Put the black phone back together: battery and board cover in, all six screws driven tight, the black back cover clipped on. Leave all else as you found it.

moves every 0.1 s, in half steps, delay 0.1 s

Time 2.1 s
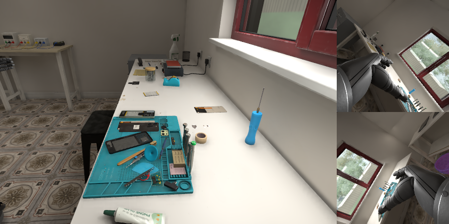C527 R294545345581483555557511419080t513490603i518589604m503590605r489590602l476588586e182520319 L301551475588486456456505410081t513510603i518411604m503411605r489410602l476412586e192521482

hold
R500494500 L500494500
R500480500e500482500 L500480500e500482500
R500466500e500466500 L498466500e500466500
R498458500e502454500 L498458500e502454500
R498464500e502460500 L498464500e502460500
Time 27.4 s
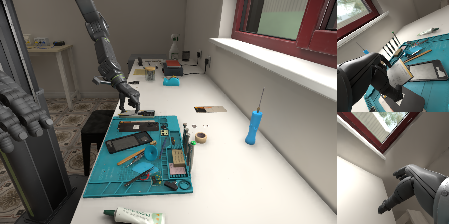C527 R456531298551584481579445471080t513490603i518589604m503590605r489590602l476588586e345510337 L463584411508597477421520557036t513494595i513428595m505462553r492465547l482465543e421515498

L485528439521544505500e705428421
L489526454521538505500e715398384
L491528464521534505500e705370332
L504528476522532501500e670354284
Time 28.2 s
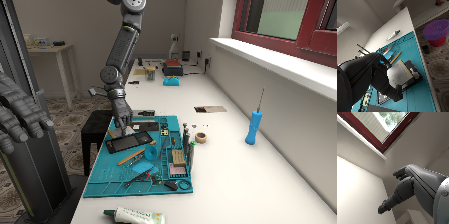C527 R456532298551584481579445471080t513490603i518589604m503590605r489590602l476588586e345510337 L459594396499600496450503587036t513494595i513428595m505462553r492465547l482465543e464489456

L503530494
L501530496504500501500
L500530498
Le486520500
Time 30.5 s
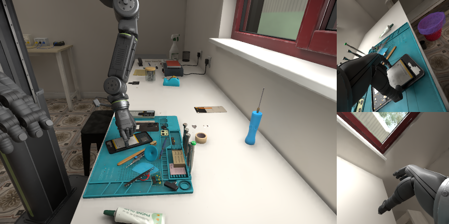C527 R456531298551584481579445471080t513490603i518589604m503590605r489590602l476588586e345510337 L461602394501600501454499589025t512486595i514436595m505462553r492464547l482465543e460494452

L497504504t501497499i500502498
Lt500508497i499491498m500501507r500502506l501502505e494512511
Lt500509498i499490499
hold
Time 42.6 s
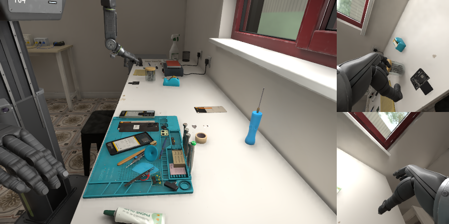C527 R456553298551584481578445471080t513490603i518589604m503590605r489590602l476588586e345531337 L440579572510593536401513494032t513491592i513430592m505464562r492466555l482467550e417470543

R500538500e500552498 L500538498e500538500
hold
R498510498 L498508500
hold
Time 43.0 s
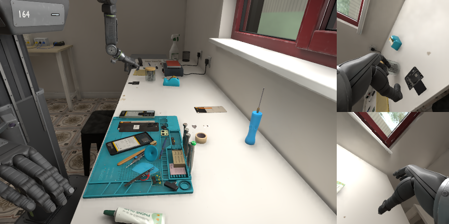C527 R456558298551584481579445471080t513490603i518589604m503590605r489590602l476588586e345538337 L440585572510593536401513494032t513491592i513430592m505464562r492466555l482467550e417474543

hold
L502508502494500501500
L503514509487500504500
L506526515479500507500
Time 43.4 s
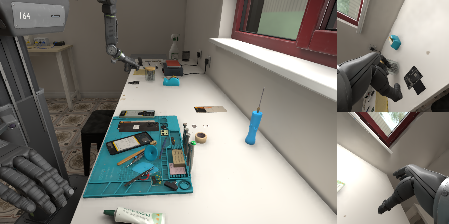C527 R456558298551584481579445471080t513490603i518589604m503590605r489590602l476588586e345538337 L440586572509594533401512494032t513491592i513430592m505464562r492466555l482467550e417475543

L509536522474500510500
L512546528468500511500
L511552532466500513500
L509550532466500513500
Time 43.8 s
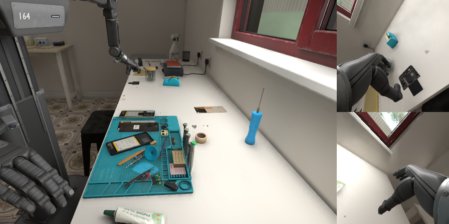C527 R456558298551584481579445471080t513490603i518589604m503590605r489590602l476588586e345538337 L442593576504598517400505493032t513491592i513430592m505464562r492466555l482467550e416482542

L507546530468498513500
L506536523474498510500
L504526515483498507500
L503514507
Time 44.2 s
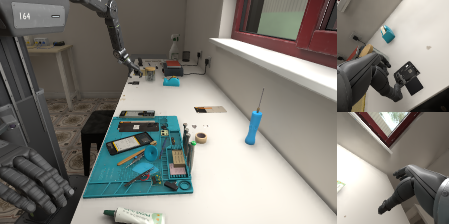C527 R456558298551584481579445471080t513490603i518589604m503590605r489590602l476588586e345538337 L443600580498600501400498493032t513491592i513430592m505464562r492466555l482467550e416494541

L500506502495500503500
hold
hold
hold
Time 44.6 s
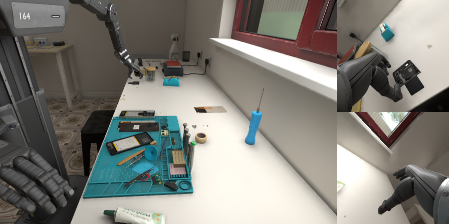C527 R456558298551584481579445471080t513490603i518589604m503590605r489590602l476588586e345538337 L443601580496600499400496493032t513491592i513430592m505464562r492466555l482467550e416496540

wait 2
L500512498
L501522496502500498500
L501530496
L498526498
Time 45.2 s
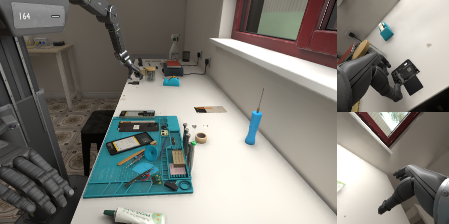C527 R456559298551584481579445471080t513490603i518589604m503590605r489590602l476588586e345538337 L443603580497600500400497493032t513491592i513430592m505464562r492466555l482467550e415499539

L498518498
hold
hold
hold
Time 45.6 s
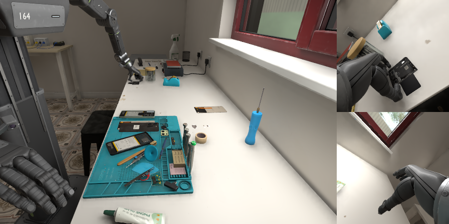C527 R456559298551584481579445471080t513490603i518589604m503590605r489590602l476588586e345538337 L443606580497600500400497493032t513491592i513430592m505464562r492466555l482467550e415502538

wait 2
L500502498
L500504500
L498506498
L498506500
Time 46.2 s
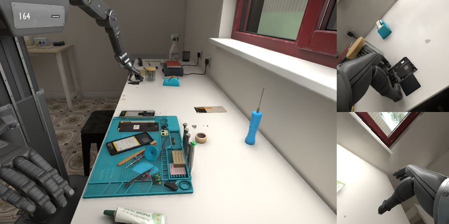C527 R456559298551584481579445471080t513490603i518589604m503590605r489590602l476588586e345538337 L443606580497600500400497493032t513491592i513430591m505464562r492466555l482467550e415503538

Li500500501
hold
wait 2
Lt500499500i500502500
L498506498t500495500i500505500m500500499r500500499l500500499
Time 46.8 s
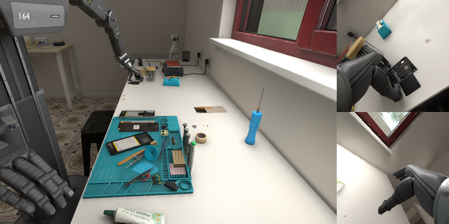C527 R456559298551584481578445471080t513490603i518589604m503590605r489590602l476588586e345538337 L443606580498600500400498493032t513491592i513430591m505464562r492466555l482467550e415504537

L498508498t501492499i501509499m500500497r500500497l501500498
Lt501491499i501509499
Lt501491498i501509499m500500497l501500498
L498508498t501492498i501508499m500500497r500500498l501500498
Lt501491498i501509499r500500498
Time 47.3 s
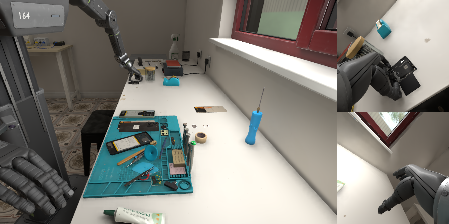C527 R456559298551584481578445471080t513490603i518589604m503590605r489590602l476588586e345538337 L443607580497600500400497493028t513489591i513433590m505463559r492466553l483467548e415504537

Lm500500497r500500498l500500498
Lr500500498l500500498
Lm500500497r500500498l500500498
hold
Lm500500498r500499498l500499499
hold
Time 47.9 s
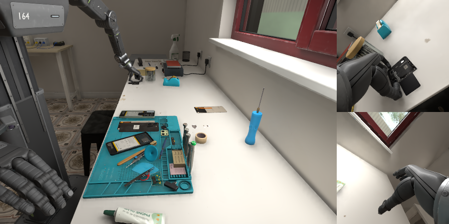C527 R456559298551584481578445471080t513490603i518589604m503590605r489590602l476588586e345538337 L443607580497600500400497493027t513488591i513433590m505463554r492466549l482467544e415504537

hold
L498504498m500499499r499499499l500499499
L500500498
L500494498
L500488498
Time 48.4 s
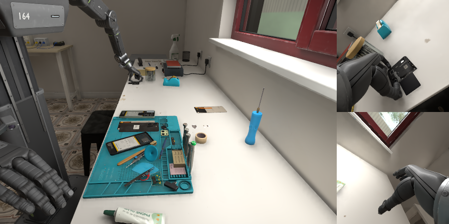C527 R456559298551584481579445471080t513490603i518589604m503590605r489590602l476588586e345538337 L443606580497600500400497493028t513488591i513433591m505462553r491465548l482466543e415503537

L500482500
L498478498
L498476500t499492498i502511497r500499499l500499499
L498478498
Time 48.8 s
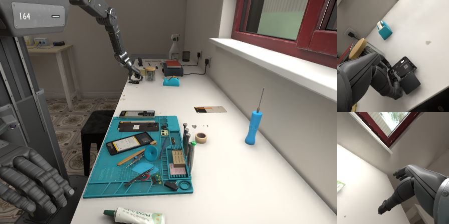C527 R456558298551584481579445471080t513490603i518589604m503590605r489590602l476588586e345538337 L443604580497600500400497493027t514487591i513433592m505462553r491465547l482465543e415499539

L500478498
L500480498
L500484498
L498490500
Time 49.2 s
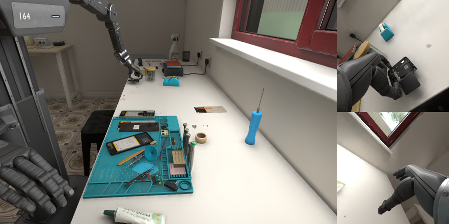C527 R456558298551584481579445471080t513490603i518589604m503590605r489590602l476588586e345538337 L443601580497600500400497493027t513487591i514432592m505462553r491464547l482465543e415495540

hold
hold
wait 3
R498496498 L500494498
R498486498e500486500 L500484498e500484500
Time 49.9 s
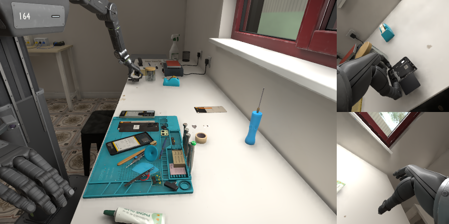C527 R456558298551584481579445471080t513490603i518589604m503590605r489590602l476588586e345538337 L443600580497600500400497493027t513487591i514432592m505462553r491464547l482465543e415495540

R498470498e500470500 L500468498e500468500
R498452498e500454500 L498450498e502450500
R498436498e500446498 L498434498e502434502
R498434500e500444498 L498430498e501430504
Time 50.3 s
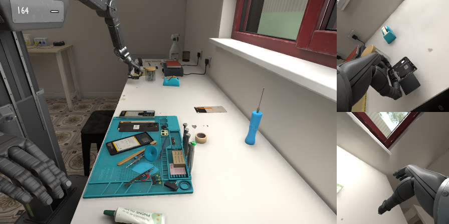C527 R456552298551584481579445471080t513490603i518589604m503590605r489590602l476588586e345532337 L443594580497600500400497493027t513487591i514432592m505462553r491464547l482465543e416488540

R500440500e500444500 L498438498e500440502
R500446500e500444500 L498442498e500444500
R500446498e500444500 L500444500e500446500
R498446498e500444500 L500442500e500444500
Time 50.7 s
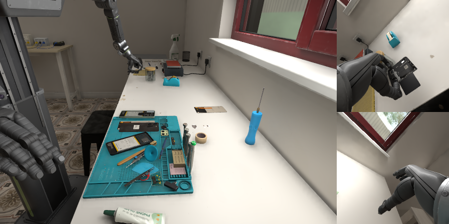C527 R456542299551584481578445471080t513490603i518589604m503590605r489590602l476588586e345523337 L443584580497600500400497493027t513487591i514432592m505462553r491464547l482465543e416478541

R498446498e500444500 L500444498e500446500
R498446498e500444500 L498444498e500446500
R498454498e500446502 L498452498e498454498
R498468498e500454502 L498466498e499470496
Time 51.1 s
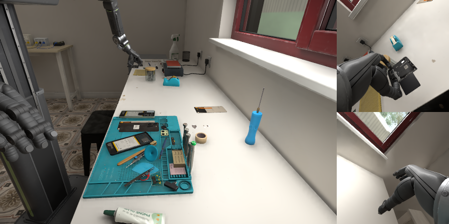C527 R456533298551584481579445471080t513490603i518589604m503590605r489590602l476588586e345514337 L443575580497600500400497493027t513487591i514432592m505462553r491464547l482465542e416469541

hold
hold
hold
hold
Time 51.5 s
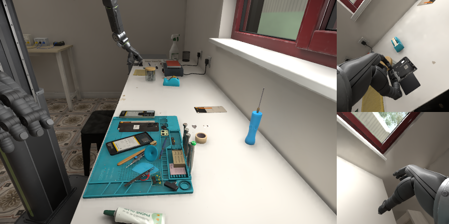C527 R456531298551584481579445471080t513490603i518589604m503590605r489590602l476588586e345510337 L443573580497600500400497493027t513487591i514432592m505462553r491464547l482465542e416468540

L504498486502498498500
L509500471505496495500
L515504446508494489500
L520506422510494485500
L529510395513492480500
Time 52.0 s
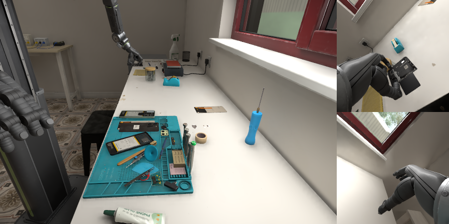C527 R456531298551584481579445471080t513490603i518589604m503590605r489590602l476588586e345510337 L445574575501600503400501491027t513487591i514432592m505462553r491464547l482465542e416464541

L536512374516490476500
L541510357515490472500
L544508349513488472500
L545504345509488471500
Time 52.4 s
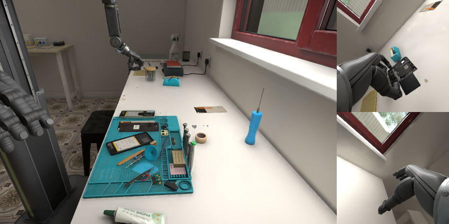C527 R456531298551584481579445471080t513490603i518589604m503590605r489590602l476588586e345510337 L451576555514598511402515486027t513487591i514433592m505462553r491464547l482465542e416464541

L547502341503488470500
L545500341496490473500
L545500341490492476500
L545500341485494479500
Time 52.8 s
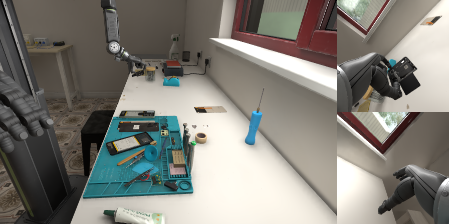C527 R456531298551584481579445471080t513490603i518589604m503590605r489590602l476588586e345510337 L459576530528595513407530480027t513487591i514433592m505462553r491464547l482465542e417472539

L545498341481494481500e513566470
L541498341478494486500
L540498338475494490500
L536498338474496498500
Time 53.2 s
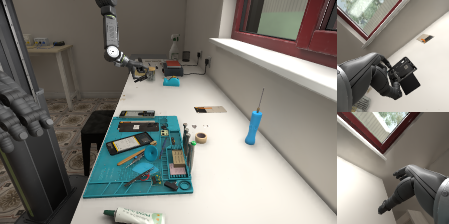C527 R456531298551584481579445471080t513490603i518589604m503590605r489590602l476588586e345510337 L466576504537593505411537473027t513487591i514433592m505462553r491464547l482465542e419483533

L532498337471496502500
L528498336470496507500
L524500336472496510500
L522502335477494515500
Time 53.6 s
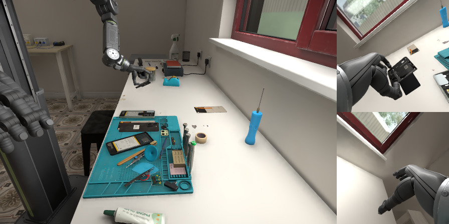C527 R456531298551584481579445471080t513490603i518589604m503590605r489590602l476588586e345510337 L471576477535593492411531465027t513487591i514433592m505462553r491464547l482465542e421494525

L520504333485494520500e496588412
L516508332490492525500e474600393
L512512334494492527500e454606369
L509524339498490528500e456600345
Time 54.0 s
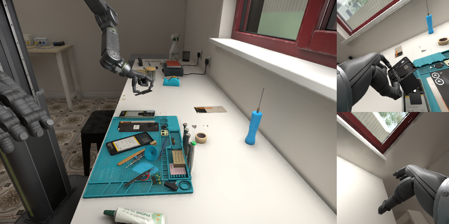C527 R456531298551584481579445471080t513490603i518589604m503590605r489590602l476588586e345510337 L474577450525596485410518460027t513487591i514433592m505462553r491464547l482465542e419509509

L507538343504490527500e478582331
L505552351510490526500t500492499i501511496
L506560359515490523500
L506558375515492521500
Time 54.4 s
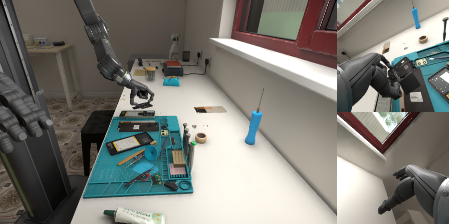C527 R456531298551584481579445471080t513490603i518589604m503590605r489590602l476588586e345510337 L475584425512599489411505454028t513488591i513433591m505462553r491464547l482465542e417521481

R500498502 L504552395514492516500
L502544425510494512500
L499538453507496507500
L500536476
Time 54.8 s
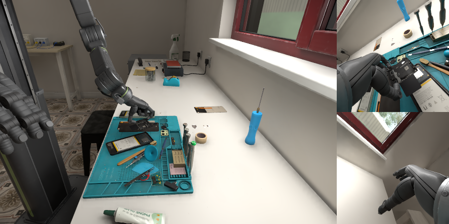C527 R456532298551584481579446471080t513490603i518589604m503590605r489590602l476588586e345510337 L475593409503600497413501451028t512489592i513434590m505462553r491464547l482465542e421521460

L500536490
L499534496e514492474
L498530498e515494482
L500520502e514494490
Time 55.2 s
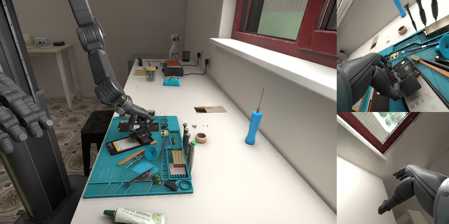C527 R456531298551584481579445471080t513490603i518589604m503590605r489590602l476588586e345510337 L475599406502600498413501450028t512489592i513434590m505462553r491464547l482465542e423520455

hold
hold
L498500502
hold
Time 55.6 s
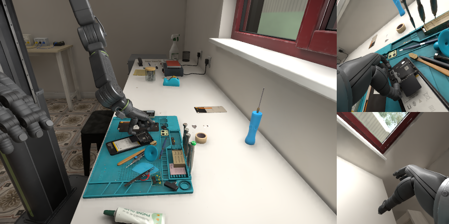C527 R456531298551584481579445471080t513490603i518589604m503590605r489590602l476588586e345510337 L475601406502600498413501450028t512489592i513434590m505462553r491464547l482465542e423519454

hold
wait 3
L499500506
hold
hold
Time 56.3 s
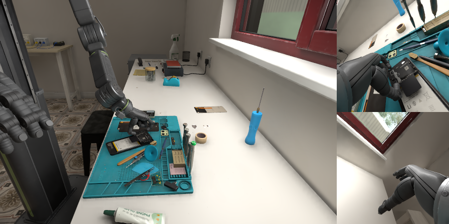C527 R456531298551584481579445471080t513490603i518589604m503590605r489590602l476588586e345510337 L475601406502600498413501450028t512489592i513434590m505462553r491464547l482465542e423519454

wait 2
L500500502498500502500
L502504502497500504500
L501506504495500505500e496502499
L503508505495500505500
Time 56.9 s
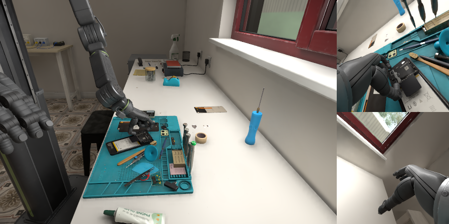C527 R456531298551584481579445471080t513490603i518589604m503590605r489590602l476588586e345510337 L475602406501600497413499450028t512489592i513434590m505462553r491464547l482465542e424519454

L501508504495500505500
L502506502
L502504502497500504500
L500500502
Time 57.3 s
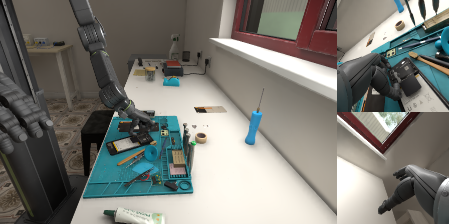C527 R456531298551584481579445471080t513490603i518589604m503590605r489590602l476588586e345510337 L476603407498600495413496450028t512489592i513434590m505462553r491464547l482465542e423519454

hold
hold
hold
hold
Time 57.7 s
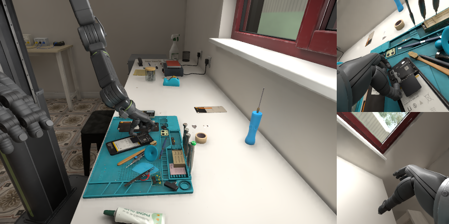C527 R456532298551584481579445471080t513490603i518589604m503590605r489590602l476588586e345510337 L476603407497600494413495450028t512489592i513434590m505462553r491464547l482465542e423519454

hold
L500500502
L500502502500498498500
L500504502501498496500e509498495
L498504502e512496498
L498504502
hold
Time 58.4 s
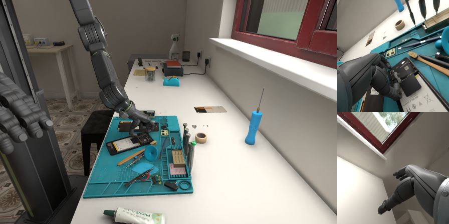C527 R456532298551584481579445471080t513490603i518589604m503590605r489590602l476588586e345510337 L476604407499600495414496450028t512489592i513434590m505462553r491464547l482465542e425519454

L500502502
L500502502
L500504502
hold
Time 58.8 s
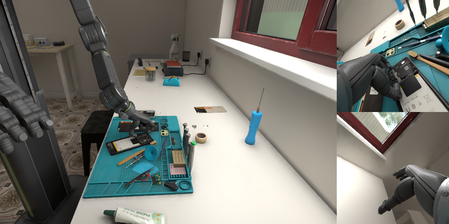C527 R456531298551584481579445471080t513490603i518589604m503590605r489590602l476588586e345510337 L476604407499600495414496450028t512489592i513434590m505462553r491464547l482465542e425519453

L500498502
L498498502
hold
Lt501489497i501508498
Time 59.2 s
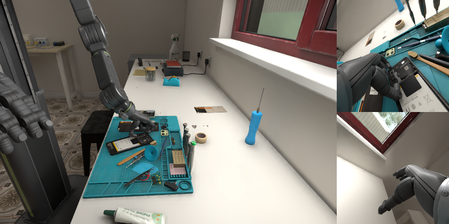C527 R456532298551584481579445471080t513490603i518589604m503590605r489590602l476588586e345510337 L476604407499600495414496450028t512489592i513434590m505462553r491464547l482465542e425519453

hold
hold
Lt501491498
Lt500496499i500504499
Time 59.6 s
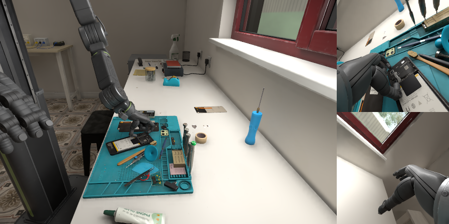C527 R456531298551584481579445471080t513490603i518589604m503590605r489590602l476588586e345510337 L476604407499600495414496450028t513489592i513434590m505462553r491464547l482465542e425519453

Lt500501500i500501500
L500500502t499501500i500499500
Lt499502500i500498500
Lt500503501i500497501
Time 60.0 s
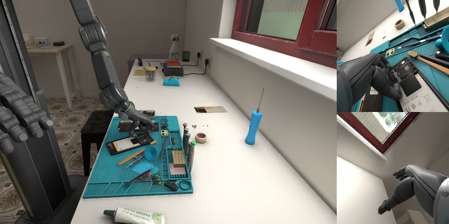C527 R456531298551584481579445471080t513490603i518589604m503590605r489590602l476588586e345510337 L476604407499600495414496450030t512490592i513433590m505462553r491464547l482465542e425519453

hold
L500498502i499497501
L500496502
L498492502i500499500
L498488502
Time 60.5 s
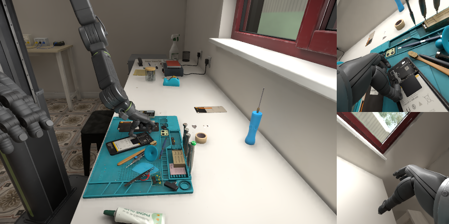C527 R456532298551584481579445471080t513490603i518589604m503590605r489590602l476588586e345510337 L476604407499600495414496450033t513492593i513430591m505462553r491464547l482465542e425519454

L498484502t500500499m500501504r500501503l500501503e489506508
L499484504m500501506e485506506
L500486502m500502506r500502506l501502505
Li500500501m500500505r500500504l500500503
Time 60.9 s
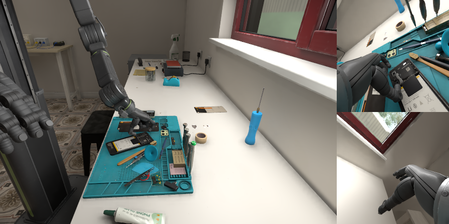C527 R456531298551584481579445471080t513490603i518589604m503590605r489590602l476588586e345510337 L476602407499600495414496450032t513492592i513430591m505464558r492466550l482466546e423520455

Lm500500504r500500502
Lm500499503r500500502l500500501
Ll500500501
L497498504
Lr500500502l500500501
